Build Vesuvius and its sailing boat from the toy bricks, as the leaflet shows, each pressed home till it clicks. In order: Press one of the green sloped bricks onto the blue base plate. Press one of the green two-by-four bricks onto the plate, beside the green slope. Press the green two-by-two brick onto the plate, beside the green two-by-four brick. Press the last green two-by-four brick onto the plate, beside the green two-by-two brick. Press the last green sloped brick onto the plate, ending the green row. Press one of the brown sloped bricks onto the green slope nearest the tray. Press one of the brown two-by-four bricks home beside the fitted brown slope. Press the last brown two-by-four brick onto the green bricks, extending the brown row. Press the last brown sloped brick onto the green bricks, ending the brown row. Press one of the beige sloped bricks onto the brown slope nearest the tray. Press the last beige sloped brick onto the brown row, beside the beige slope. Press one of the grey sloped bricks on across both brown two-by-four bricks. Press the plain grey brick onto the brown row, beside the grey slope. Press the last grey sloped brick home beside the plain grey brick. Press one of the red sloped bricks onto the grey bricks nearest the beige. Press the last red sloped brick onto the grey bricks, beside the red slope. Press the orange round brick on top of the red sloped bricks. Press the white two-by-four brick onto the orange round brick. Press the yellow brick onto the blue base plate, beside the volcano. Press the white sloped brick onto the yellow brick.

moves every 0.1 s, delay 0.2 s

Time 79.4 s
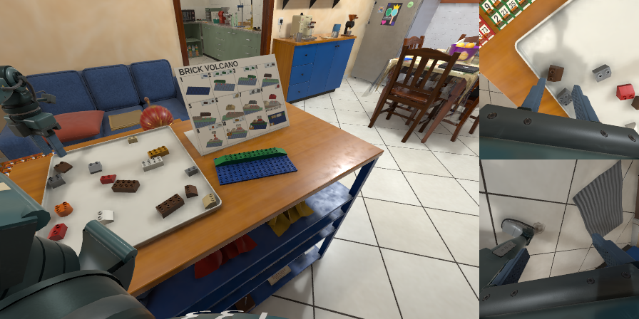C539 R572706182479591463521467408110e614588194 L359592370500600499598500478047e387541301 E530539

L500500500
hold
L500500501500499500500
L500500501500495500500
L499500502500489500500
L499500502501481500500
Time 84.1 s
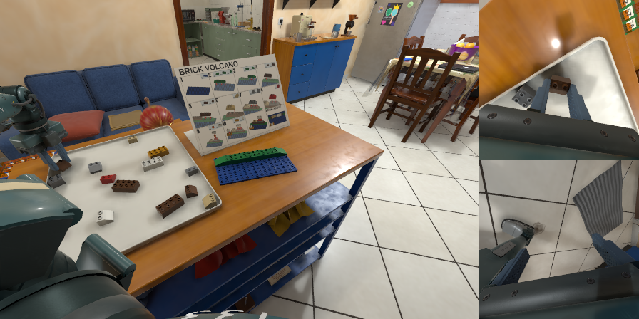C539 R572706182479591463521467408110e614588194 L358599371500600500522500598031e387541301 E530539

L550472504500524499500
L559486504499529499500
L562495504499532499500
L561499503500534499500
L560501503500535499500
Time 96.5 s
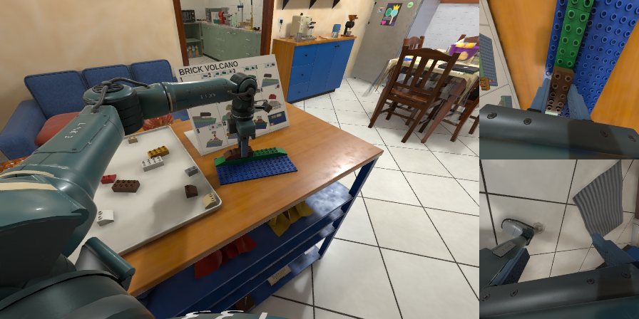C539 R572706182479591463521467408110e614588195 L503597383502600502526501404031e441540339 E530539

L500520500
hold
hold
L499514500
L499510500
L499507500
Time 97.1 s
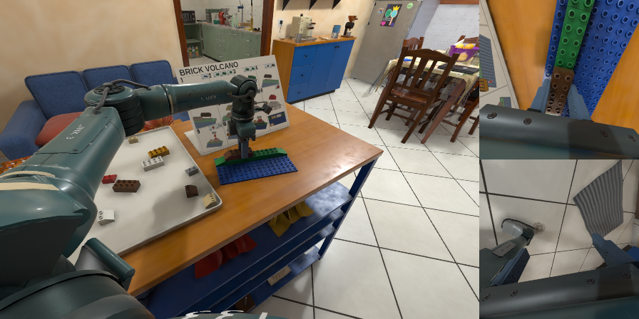C539 R572706182479591464521468408110e614588195 L503598384502600502526502404031e441541339 E530539

L500504500
hold
hold
L500504500499500501516
hold
L500503500
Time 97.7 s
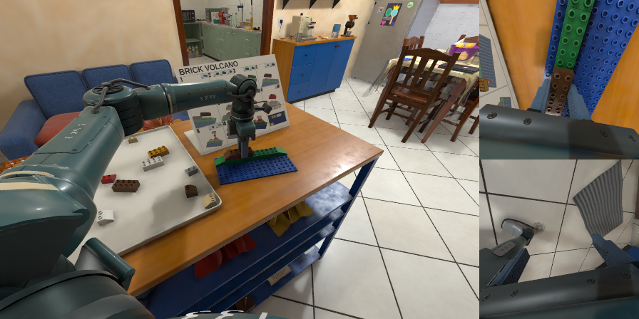C539 R572706182479591463521467408110e614587195 L503598383502600502526502404033e441541339 E530539

hold
L500497500
L500489500
L498479499
L486471495500501500500
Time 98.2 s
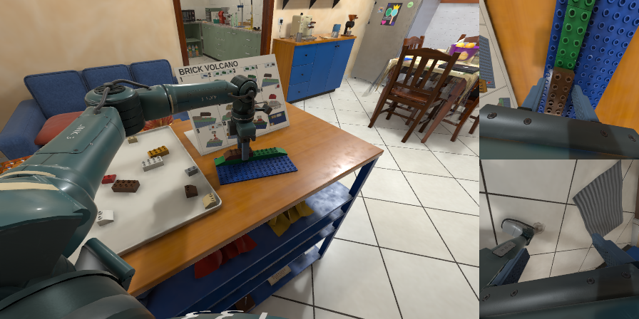C539 R572705182479591463521467408110e614587194 L503597383501600502526501404047e441540338 E530539

L473468490500502500500
L457477484500504500500
L447489479499505500500
L440497477499505500500
L440499476499506500500
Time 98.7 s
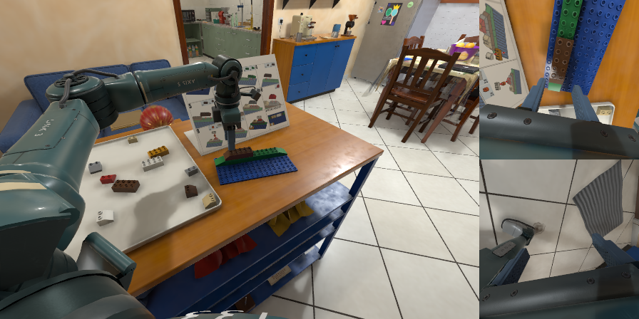C539 R572706182479591463521467408110e614587194 L490586378501600502522502403047e430536336 E530539

L440500476499507501500
L440501476499507501500
L440501477499507501500
L440501477499507501500
L440501477499507501500
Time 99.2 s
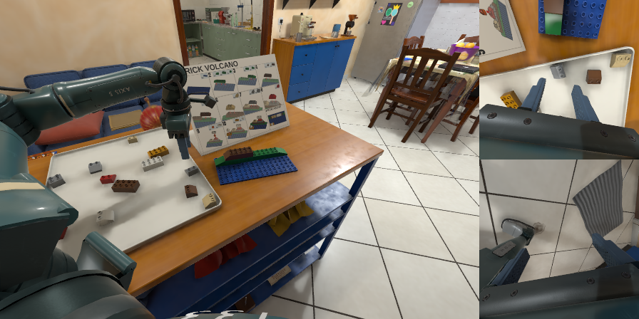C539 R572706182479591463521467408110e614587194 L456585364501600501510501401047e398539316 E530539

L441502477499506500500
L446504479499505500500
L452506481499504500500e481507461
Re501501499 L463510485499503501500e487508470
L472514489
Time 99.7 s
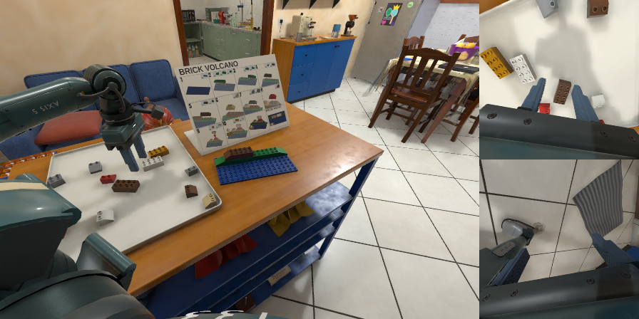C539 R572705182479591463521467408110e614587194 L427587353501600501500501400047e382541292 E530539

L483515494
L491514497500500500500
L497508499
hold
hold
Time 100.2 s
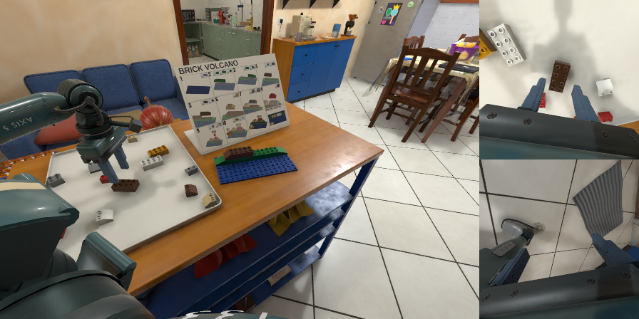C539 R572705182479591463521467408110e614587194 L418593350500600500498500400047e380542285 E530539

L500507500
L500515501
L500520501
L501520500
L501517500
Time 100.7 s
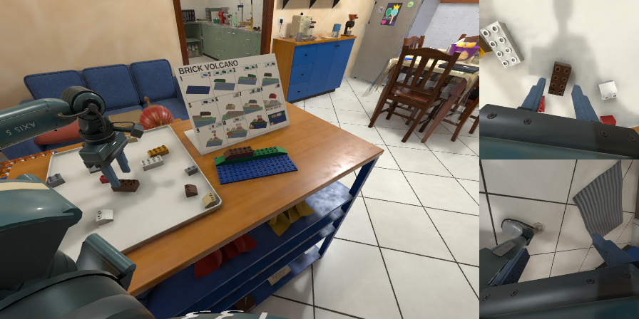C539 R572705182479591463521467408110e614587194 L418598350500600500498500400047e380542285 E530539

L500512500
L499506500
hold
hold
hold
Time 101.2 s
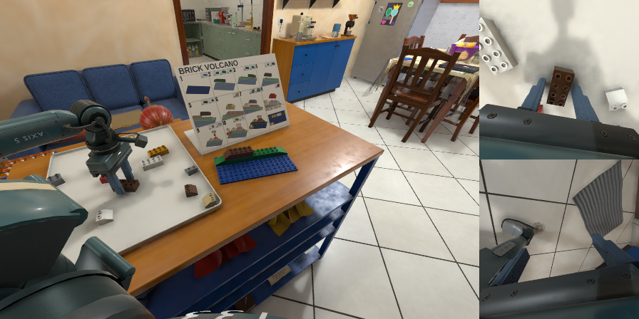C539 R572705182479591463521467408110e614587194 L418603350500600500498500400047e380542285 E530539

L500500500500501500460
L500500500500501500460
L500500500500500500460
hold
hold
hold
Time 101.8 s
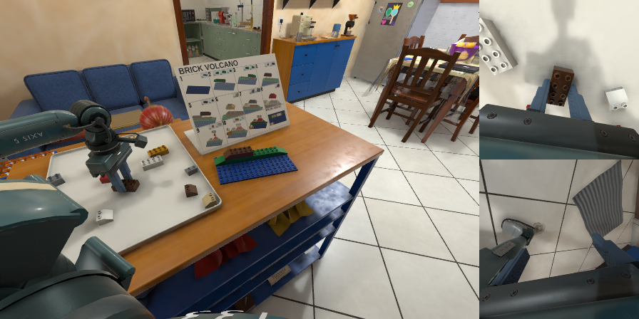C539 R572705182479591463521467408110e614587194 L418603350500600500498500400031e380542285 E530539

L500494500
L500483500
L506469502
L514458505500499500500
L529458511500497500500
L545469517500496500500
